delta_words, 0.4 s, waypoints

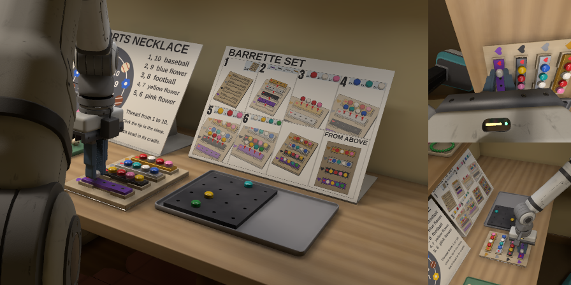R -206 372 907, 0 100 -1, 48 1 88, 17. Camera 419, 2 31 95, 100 -8 0

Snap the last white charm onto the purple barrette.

R down 17 tipaway 0 close 17
